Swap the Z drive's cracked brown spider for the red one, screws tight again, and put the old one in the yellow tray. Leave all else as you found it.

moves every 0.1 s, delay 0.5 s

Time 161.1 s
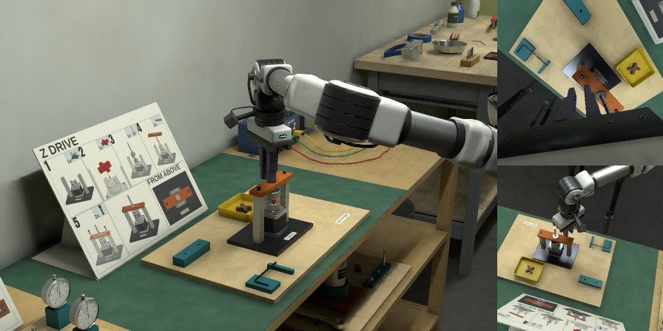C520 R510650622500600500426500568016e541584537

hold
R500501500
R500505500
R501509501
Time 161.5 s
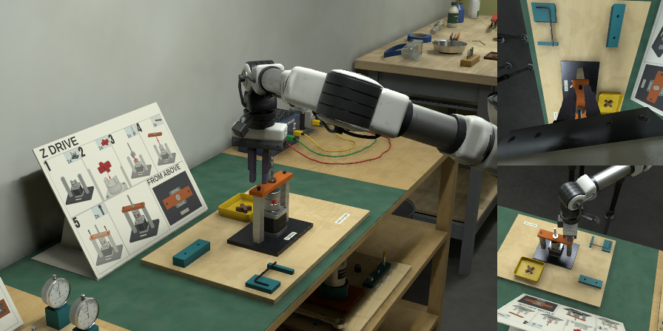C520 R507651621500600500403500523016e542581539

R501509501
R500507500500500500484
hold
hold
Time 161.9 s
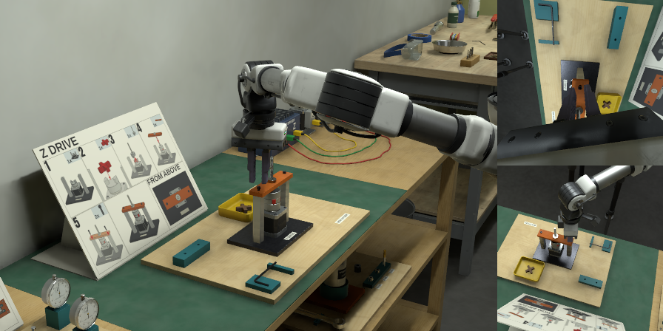C520 R507651622500600500403500522016e542582539

R500500500
hold
hold
R500500500500504500500
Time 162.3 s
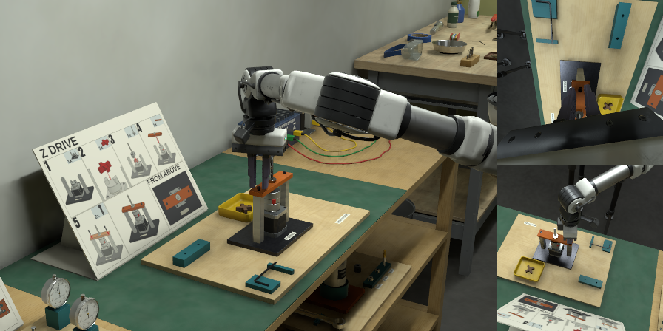C520 R507654622500600500403500522016e541583539

R500501500500525500500
R500501500500547500500
R500501500500557501500
R500501500500559501500
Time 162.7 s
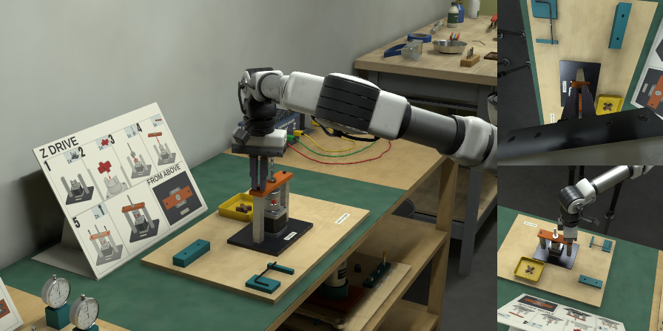C520 R507654622500600500403500522007e541583539

R500501500500560500500
R500501500500560500500
R500501500500560500500
R500501500500560501500
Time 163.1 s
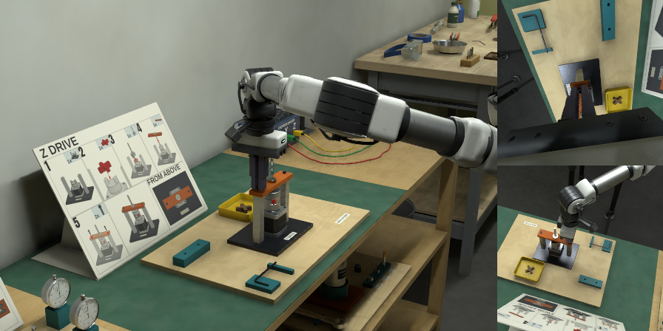C520 R507655622500600500422500563007e540586538

R500501500500560501500
R500501500500560501500
R500501500500560500500
R500501500500560500500
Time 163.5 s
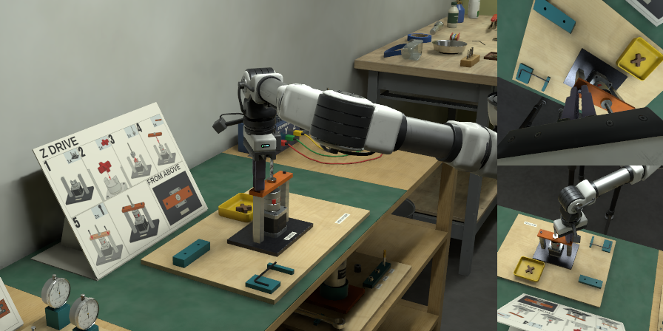C520 R507655622500600500499500600007e539591537

R500501500499559501500
R500501500500559501500
R500501500500560501500
R500501500500560500500
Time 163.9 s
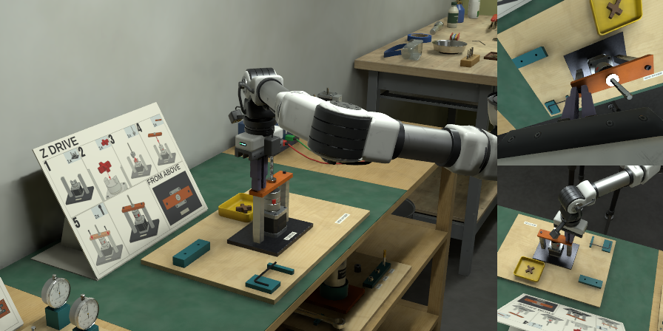C520 R507655622500600500577500564007e538596537

R500500500499560501500
R500500500499560501500
R500500500500560501500
R500500500500559500500
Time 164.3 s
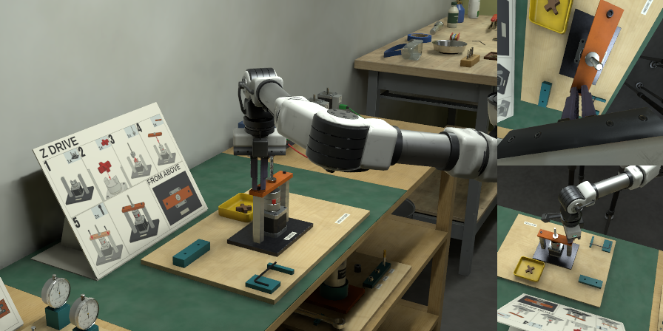C520 R507655622500600500596500470007e538599536

R500500500499559500500
R500500500500560501500
R500500500500560501500
R500500500500556501510
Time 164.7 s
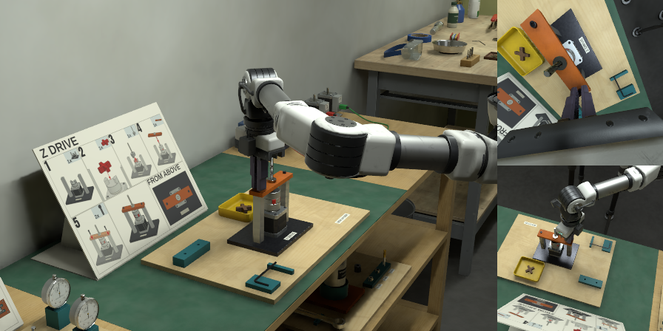C520 R507655622500600500547500412007e537602537

R500500500500535500509
R500500500500513500500
hold
hold
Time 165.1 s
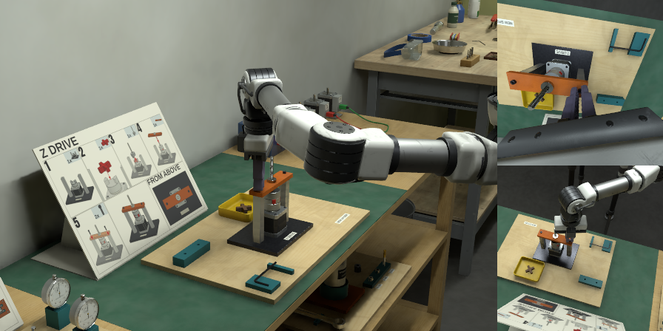C520 R507655622500600500462500407007e537604537

hold
R500500500500496500500e499503502
R500500500500475500500
R500500500500453500500
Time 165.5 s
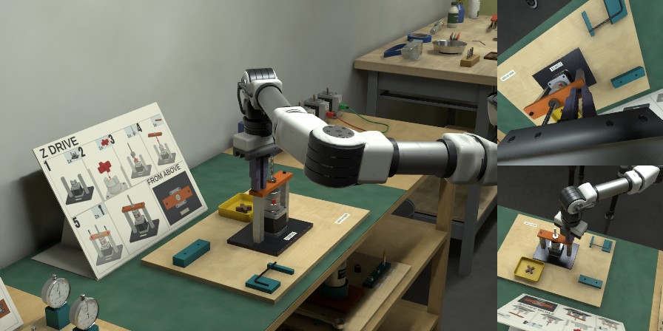C520 R507655622500600500427500431016e537605537

R500500499500442500500
R500500500500439499500
R500500500500439499500
R500500500500439499500
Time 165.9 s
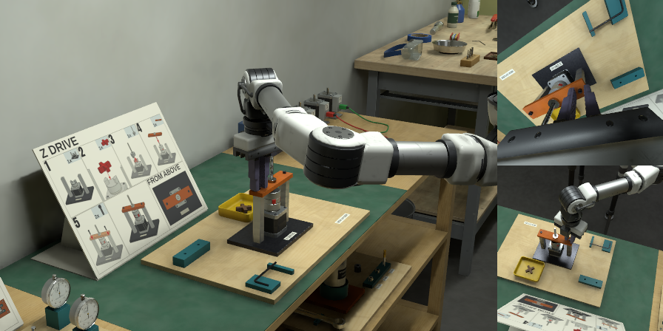C520 R507655622500600500438500421016e537605537

R500500500501439500500
R500500500501439500500
R500500500500440499500
R500500500500440499500e500496502
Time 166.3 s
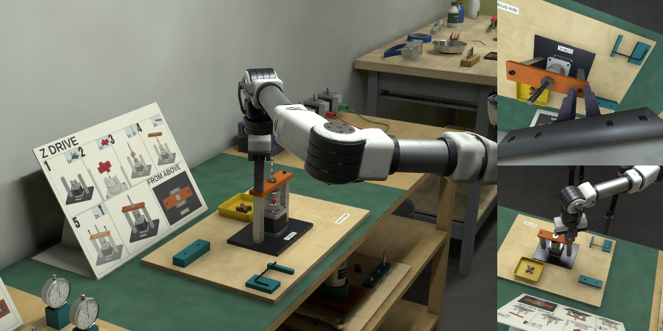C520 R507655622500600500521500402016e537602537

R500500500501439499500
R500500500501439500500
R500499500500439500500
R501499501500440499500
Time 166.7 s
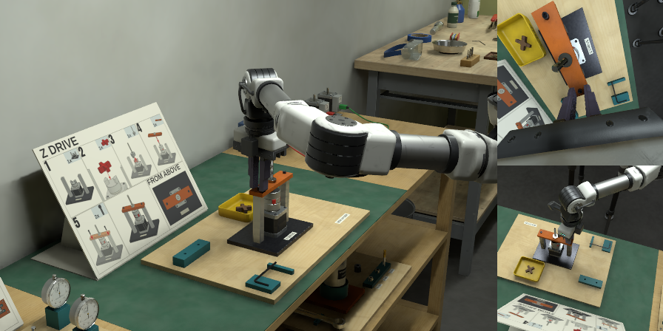C520 R507655622500600499594500466016e537599537

R500500500500440499500
R500500500500439499500
R500500500500439500500
R500501500500439500500
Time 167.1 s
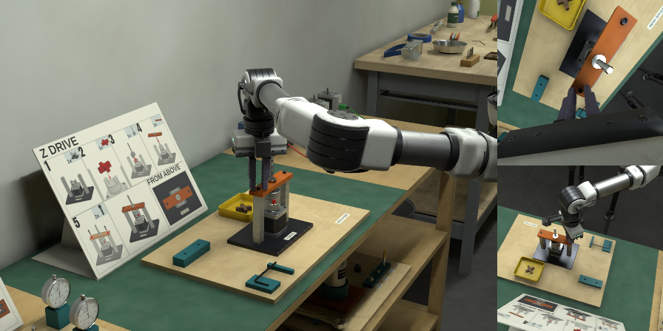C520 R507655622500600500585500552016e538597537

R500500500501439500500
R500500500501440500500e502492501
R500499500500440499500
R500500500500439499500
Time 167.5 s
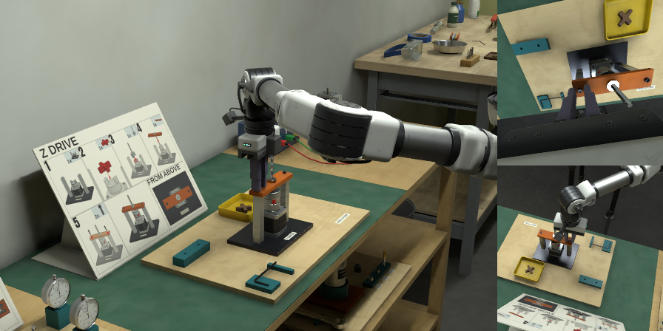C520 R507655622500600500523500597016e539592537

R500500500500439499500
R500500500500444499500
R500500500500464500500
R500500500
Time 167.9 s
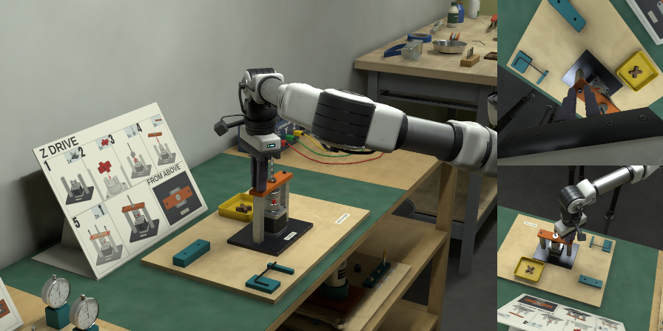C520 R507655622500600500439500579016e540588538

R500500499500498500500
hold
R500500500500500500484
hold
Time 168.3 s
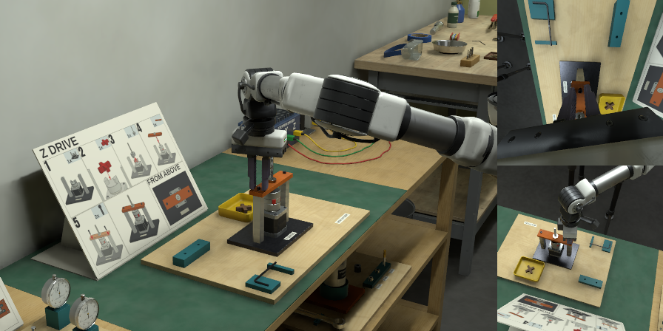C520 R507655622500600500401500514016e541583539

hold
hold
hold
hold
R500500500500504500500
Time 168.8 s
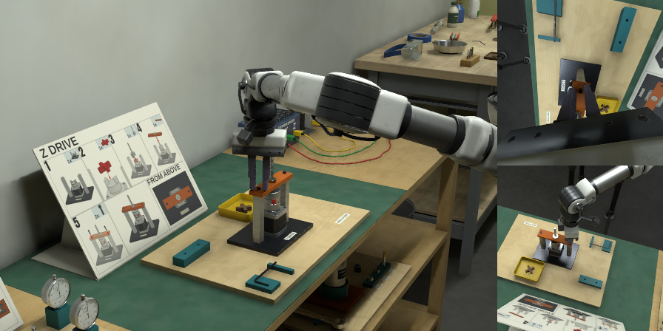C520 R507655622500600500401500514016e541583539

R500500500500525500500
R500500500500548500500
R500501500500558500500
R500501500500560501500
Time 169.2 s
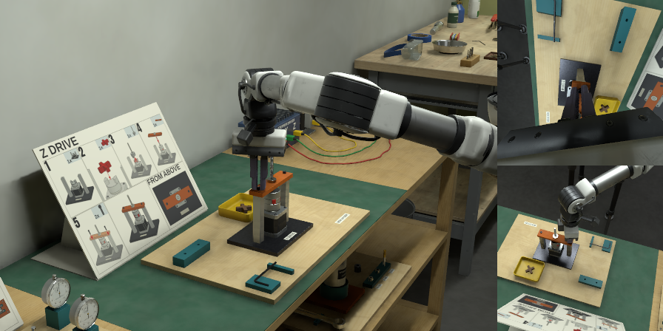C520 R507655622500600500401500514006e541583539

R500501500500561501500
R500501500500561501500
R500501500500560500500
R500501500500560500500
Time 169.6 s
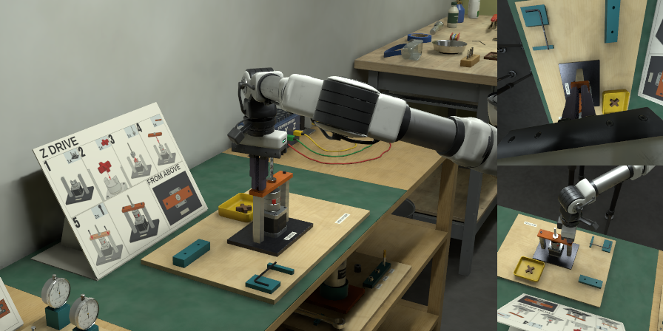C520 R507655622500600500425500566006e540586538

R500501500500561501500
R500501500500561501500
R500501500500561500500e497513500
R500501500500561500500
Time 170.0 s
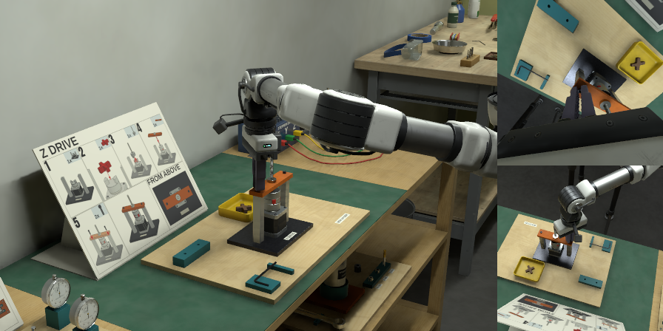C520 R507655622500600500504500600006e539591537

R500501500500561501500
R500501500500560501500
R500501500500560501500
R500501500499561500500
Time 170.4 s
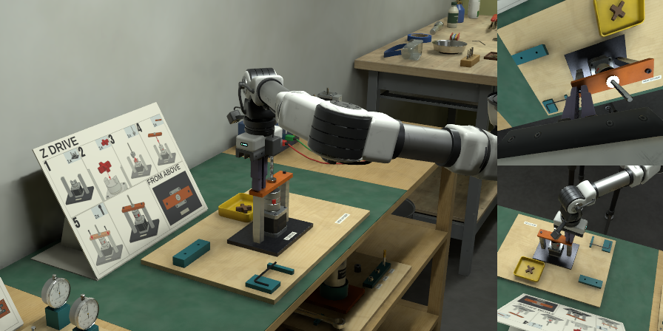C520 R507655622500600500574500567006e538596537

R500501500499561501500
R500501500500561501500
R500501500500561500500
R500501500500560500500
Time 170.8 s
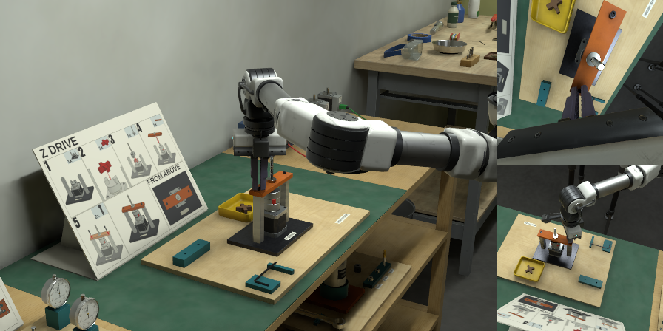C520 R507655622500600500599500485006e538599536

R500501500500560501500
R499501500500561501500
R499501500499561501500
R500501500499557501510
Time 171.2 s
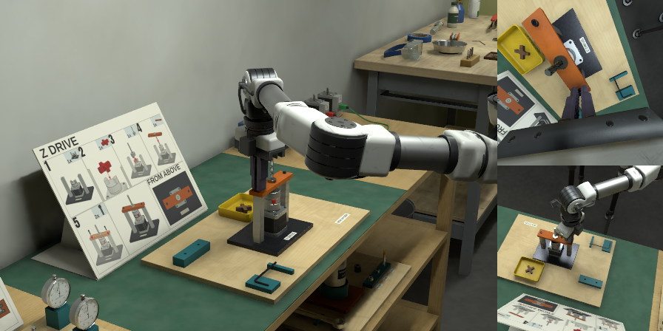C520 R507655622500600500549500413006e537602537

R500501500500536501500
R500501500500513500500
hold
hold
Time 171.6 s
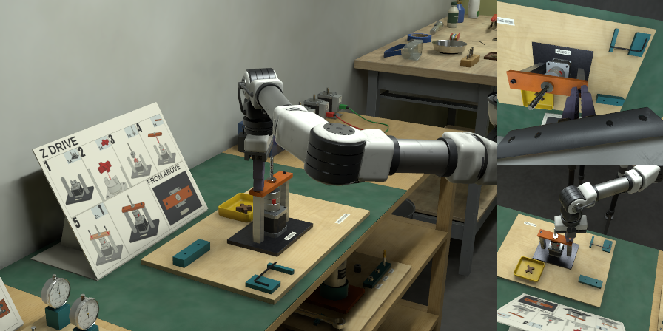C520 R507655622500600500463500407006e537604537

hold
R500499500500496500500
R499500500500475500500e500501500
R499500500500453500500
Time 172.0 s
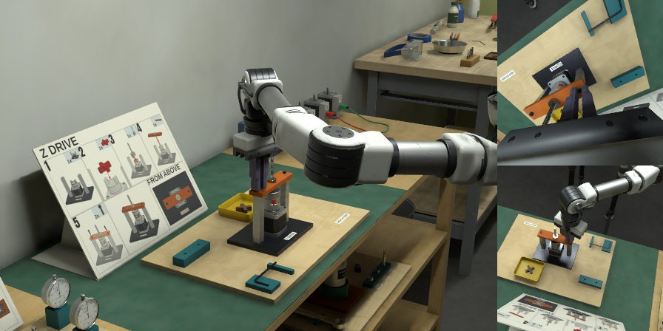C520 R507655622500600500427500431016e537605537

R500500500500442500500
R501499500500439500500
R501500500501439499500
R500500500501439499500
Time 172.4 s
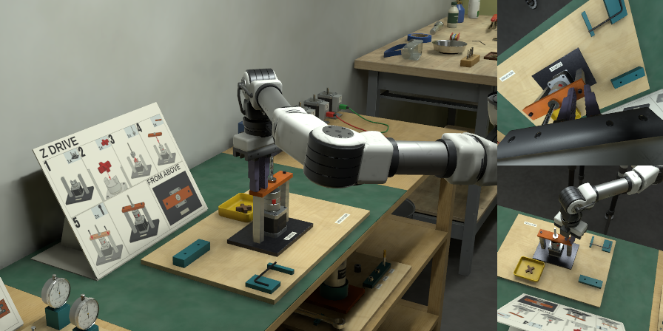C520 R507655622500600500432500427016e537605537

R499500499500439499500
R500500500500439499500
R500500500500440500500e500497501
R500500500500440500500
